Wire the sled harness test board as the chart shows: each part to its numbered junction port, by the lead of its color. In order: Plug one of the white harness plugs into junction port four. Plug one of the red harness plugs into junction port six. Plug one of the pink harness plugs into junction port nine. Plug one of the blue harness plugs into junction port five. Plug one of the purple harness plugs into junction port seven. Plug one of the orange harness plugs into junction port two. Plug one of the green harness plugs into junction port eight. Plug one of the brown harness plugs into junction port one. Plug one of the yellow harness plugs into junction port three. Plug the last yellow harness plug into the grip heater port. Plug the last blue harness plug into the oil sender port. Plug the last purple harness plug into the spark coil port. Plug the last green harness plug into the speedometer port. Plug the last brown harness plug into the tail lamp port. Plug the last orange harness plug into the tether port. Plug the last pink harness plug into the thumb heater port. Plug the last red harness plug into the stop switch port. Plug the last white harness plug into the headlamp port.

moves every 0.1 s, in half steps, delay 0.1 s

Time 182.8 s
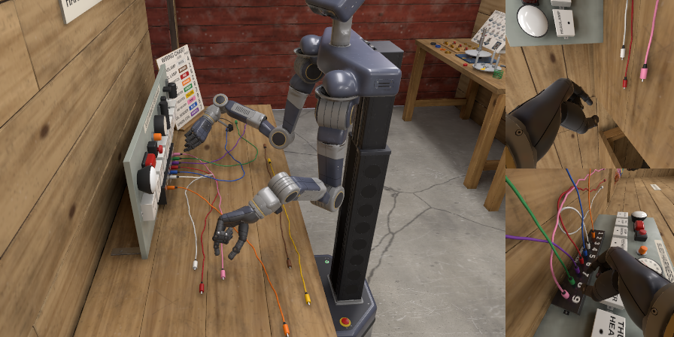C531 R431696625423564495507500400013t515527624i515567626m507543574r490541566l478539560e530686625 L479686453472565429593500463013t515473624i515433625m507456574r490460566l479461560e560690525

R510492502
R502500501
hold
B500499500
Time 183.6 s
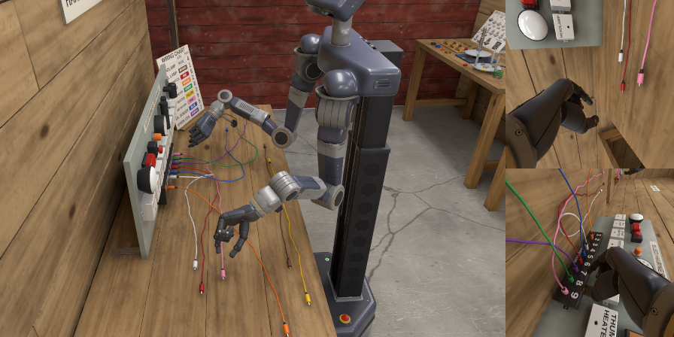C531 R434695633423564495507501400013t515527624i515567626m507543574r490541566l478539560e532686634 L480687461472565429593500463013t515473624i515433625m507456574r490460566l479461560e562690535

B490454499
B492461499
B494474500
hold
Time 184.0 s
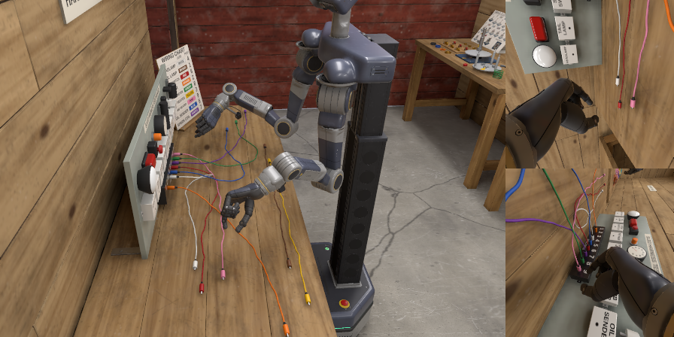C531 R437695654423564494507499400013t515527624i515567626m507543574r490541566l478539560e535686652 L483685482472564429593499463013t515473624i515433625m507456574r490460566l479461560e564690552

hold
hold
hold
hold
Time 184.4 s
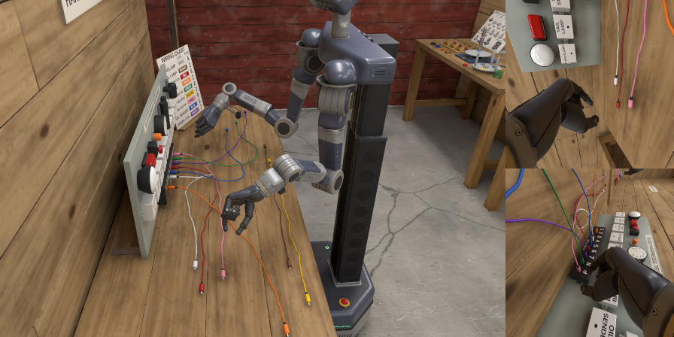C531 R436695650423564495507501400013t515527624i515567626m507543574r490541566l478539560e535686651 L483687479472565429593500463013t515473624i515433625m507456574r490460566l479461560e564690552

hold
hold
hold
hold
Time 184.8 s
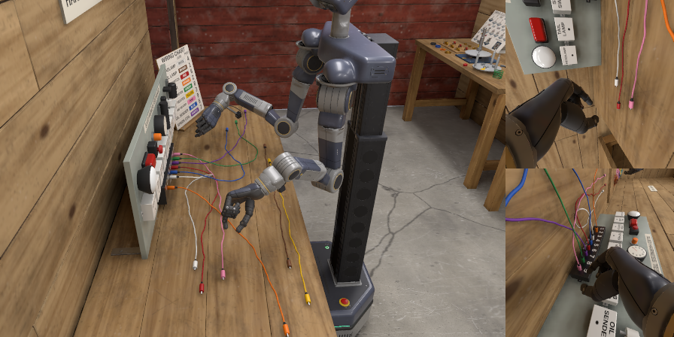C531 R437695652423564494507500400013t515527624i515567626m507543574r490541566l478539560e535686651 L483686480472564429593500463013t515473624i515433625m507456574r490460566l479461560e564690552

hold
hold
Re494496488
Re488494475
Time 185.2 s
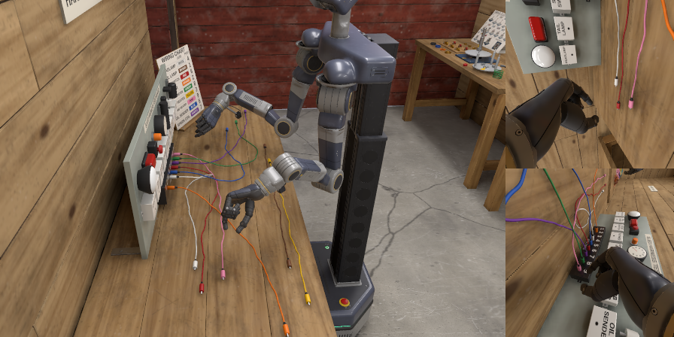C531 R437695652423564495507500400013t515527624i515567626m507543574r490541566l478539560e534686650 L483686480472565429593500463013t515473624i515433625m507456574r490460566l479461560e564690552

Re486492471
Re485490470
Re485488470
Re483486468
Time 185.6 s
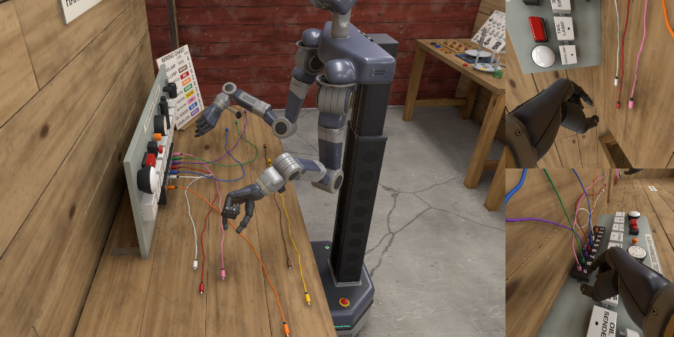C531 R437695652423564494507500400013t515527624i515567626m507543574r490541566l478539560e531684644 L483686480472565429593500463013t515473624i515433625m507456574r490460566l479461560e564690552

R515500503500506500500
R539498508500518500500
R560498513500528500500
R570498515500532500500
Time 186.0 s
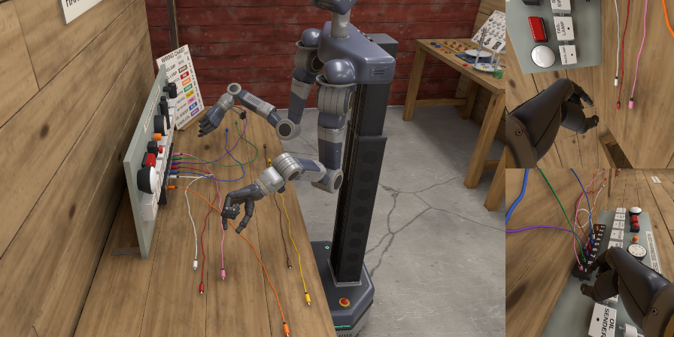C531 R444695653423564504495500400013t515527624i515567626m507543574r490541566l478539560e543687644 L482686480472565429593500463013t515473624i515433625m507456574r490460566l479461560e564690552

R571498518500534500500
R566494517500534500500
R565494516499534502500
R570498515499534502500e615460615
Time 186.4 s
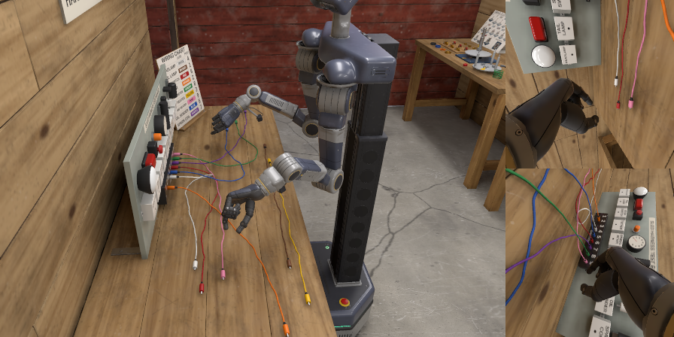C531 R459694658427564524469501405013t515527624i515567626m507543574r490541566l478539560e572688669 L483686480472565429593500463013t515473624i515433625m507456574r490460566l479461560e564690552

R574500513499534502500
R574500513500536500500
R573500515498536499500
R572504516498536499500
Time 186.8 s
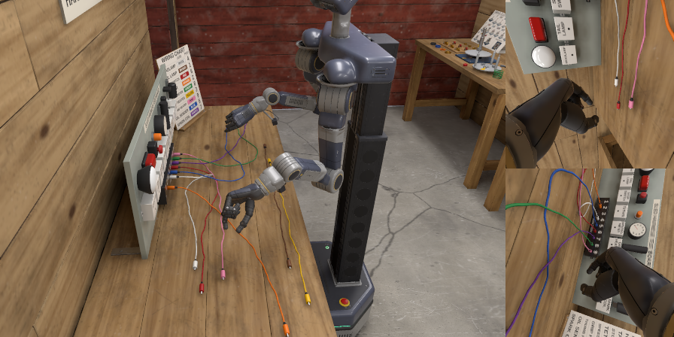C531 R475694662436564543445500417013t515527624i515567626m507543574r490541566l478539560e593678679 L483686480472565429593500463013t515473624i515433625m507456574r490460566l479461560e564690552

R572510516500536500500
R570512515500536500500
R570510515500536500500
R570510515500536500500
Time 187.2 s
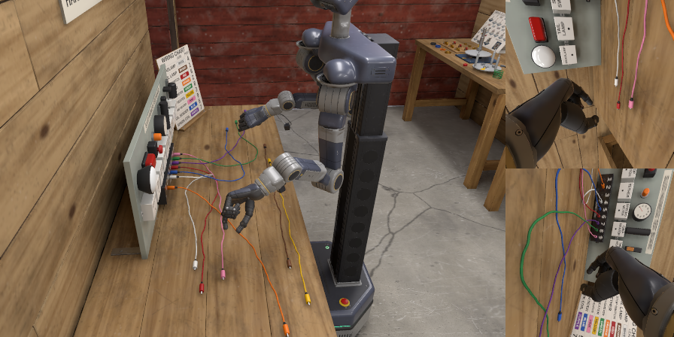C531 R491696666450564558424500435013t515527624i515567626m507543574r490541566l478539560e611666666 L483686480472564429593500463013t515473624i515433625m507456574r490460566l479461560e564690552

R569512517500536500500
R565512516500534500500
R542508510500522500500
hold
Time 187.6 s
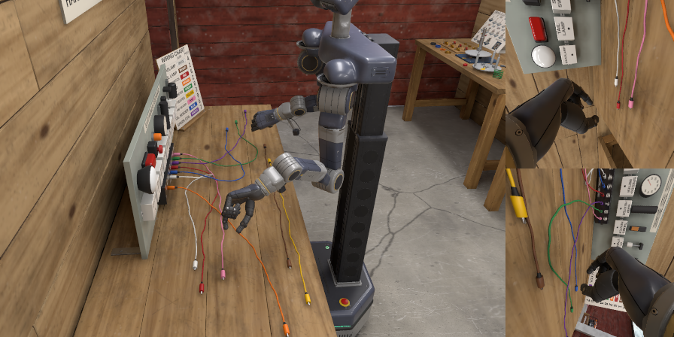C531 R505698668465564568411499454013t515527624i515567626m507543574r490541566l478539560e621650641 L483686480472565429593500463013t515473624i515433625m507456574r490460566l479461560e564690552

hold
hold
hold
hold
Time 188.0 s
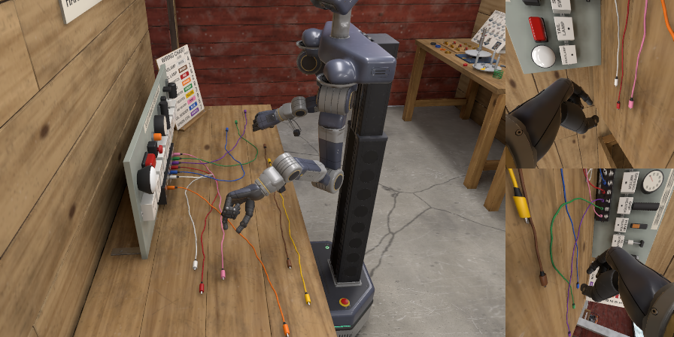C531 R505698669465564568411500455013t515527624i515567626m507543574r490541566l478539560e621650641 L483686480472565429593500463013t515473624i515433625m507456574r490460566l479461560e564690552

hold
R500500503
R498500506 B499502500
R499500509 B498503500
